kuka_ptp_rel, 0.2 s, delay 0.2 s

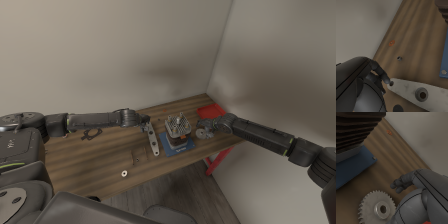R joints 70 37 -94 90 59 -38 23, 562 -86 854, 0 0 -100, 75 66 0, 78, tips 13 -6 105, 20 84 105, 5 84 105, -9 34 56, -18 32 50. L joints 65 63 -92 115 34 -54 67, 499 238 876, 0 0 -100, -100 8 0, 24, tips 13 -13 91, 14 -65 91, 5 -36 62, -9 -34 55, -18 -33 50. Torso joints 756. Base. Camera 132 20 1427, 67 16 -72, 23 -97 0

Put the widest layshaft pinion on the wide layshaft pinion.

R: PTP_REL {A1 -1.05, A2 -0.60, A3 -0.11, A4 -1.34, A5 -0.54, A6 1.00, A7 -0.28}
R: GRIP(77.0)
R: SET_thumb({thumb_x -0.1, thumb_y 1.3, thumb_z 0.1})
R: SET_index({index_x 0.0, index_y -1.0, index_z 0.0})
R: SET_middle({middle_x 0.0, middle_y -2.0, middle_z 0.0})
L: GRIP(24.2)
